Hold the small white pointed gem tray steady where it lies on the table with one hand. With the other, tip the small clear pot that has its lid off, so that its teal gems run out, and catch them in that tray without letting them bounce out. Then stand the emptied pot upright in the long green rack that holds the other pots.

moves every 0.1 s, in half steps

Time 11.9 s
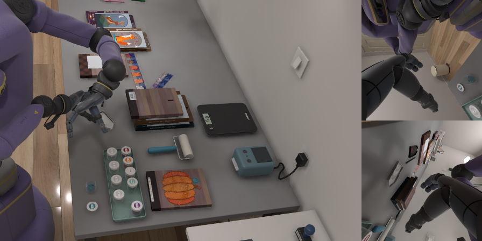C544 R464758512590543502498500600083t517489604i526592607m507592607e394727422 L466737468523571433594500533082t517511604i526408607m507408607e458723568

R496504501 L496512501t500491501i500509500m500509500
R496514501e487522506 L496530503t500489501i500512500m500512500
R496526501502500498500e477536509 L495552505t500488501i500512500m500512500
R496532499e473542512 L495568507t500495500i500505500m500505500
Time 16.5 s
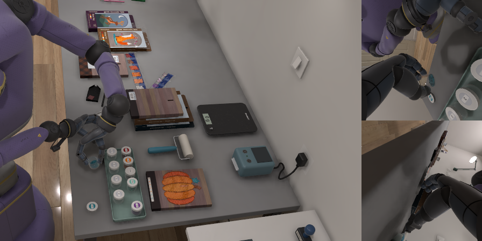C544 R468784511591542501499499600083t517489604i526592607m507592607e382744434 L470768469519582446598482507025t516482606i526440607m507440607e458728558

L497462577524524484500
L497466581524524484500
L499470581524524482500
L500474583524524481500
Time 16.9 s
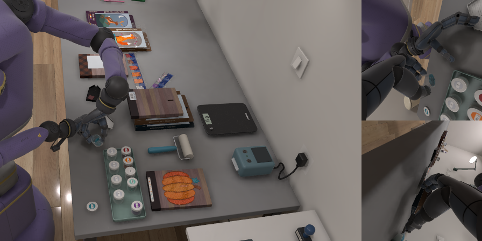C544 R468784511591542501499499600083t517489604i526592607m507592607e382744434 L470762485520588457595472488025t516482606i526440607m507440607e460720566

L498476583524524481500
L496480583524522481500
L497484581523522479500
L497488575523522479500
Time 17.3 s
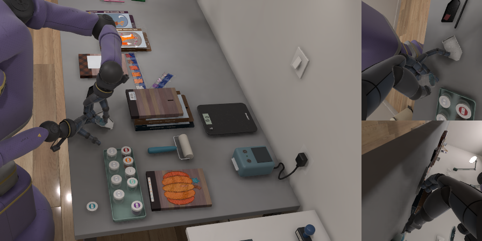C544 R468784511591542501499499600083t517489604i526592607m507592607e382744434 L470757506529591470585461464025t516482606i526440607m507440607e459713576

L498490569521520479500
L497494561517518479500
L497498547514514484500t502492499
Ri500500499 L496498531510510488500
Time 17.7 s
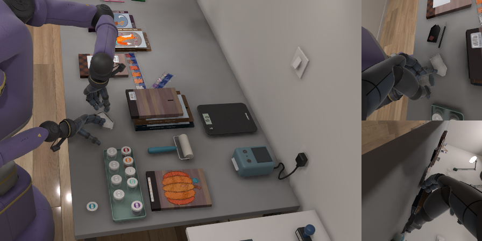C544 R468784511591542501499499600083t517489604i526592607m507592607e382744434 L470756519538590478573456447025t516482606i526440607m507440607e456709584

L498498514
L499498504
hold
Ri500500501
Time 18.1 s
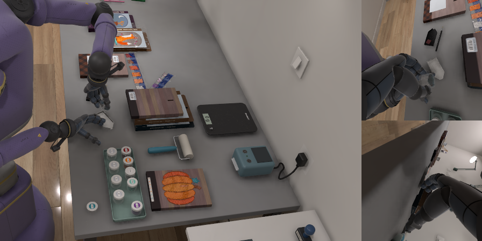C544 R468785511591542501499499600083t517489604i526592606m507592606e382744434 L470756522540589480571456445026t517482606i526441607m507441607e456708585

Ri500500501
hold
hold
hold
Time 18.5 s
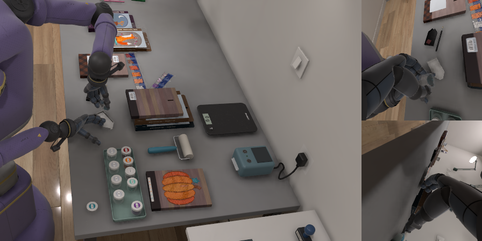C544 R468784511591542501499499600083t517489604i526592607m507592607e382744434 L470756521540589480571456445026t517482606i526441607m507441607e456708585

hold
hold
Ri500500499
hold
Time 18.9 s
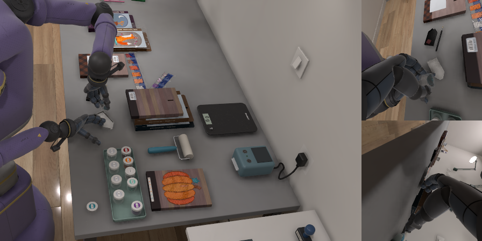C544 R468784511591542501499499600083t517489604i526592607m507592607e382744434 L470756521540589480571456445026t517482606i526441607m507441607e456708585

L496500503502502498500
L497508508505506493500
L496518517508510487500
L495526525512514482500
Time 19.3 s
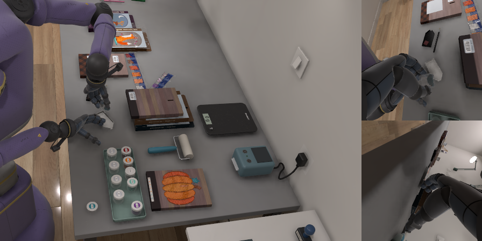C544 R468785511591542501499499600083t517489604i526592606m507592606e382744434 L470758523544588481566454440026t517482606i526441607m507441607e455708585

L494530529515516478500
Ri500500501 L492530529516518473500
L494528527514520472500
L494526527512518472500
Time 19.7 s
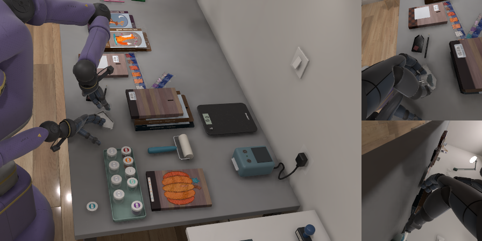C544 R468784511591542501499499600083t517489604i526592607m507592607e382744434 L469765530557581484548451427026t517482606i526441607m507441607e453710588

L493524525512518470500
L493522521512518470500
L492518517510518470500
L492516515508518469500
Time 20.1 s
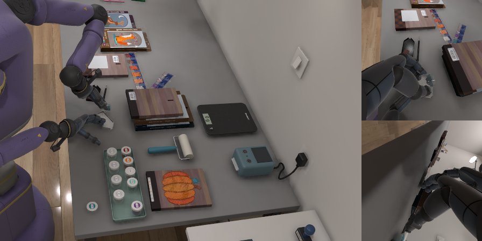C544 R468784511591542501499499600083t517489604i526592607m507592607e382743434 L469770534570570483529450418026t517482606i526441607m507441607e450713590

L492512513506518469500
L491510511505518467500
Ri500500499 L493508507503518467500
L497506505501518467500
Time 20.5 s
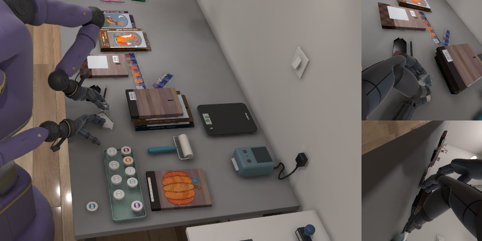C544 R468784511591542501499499600083t517489604i526592607m507592607e382743433 L468773537582550474502451413026t517482606i526441607m507441607e447717591

L499502504501516467500
L500500502499516468500
L502500500497518468500
L504500499498518470500
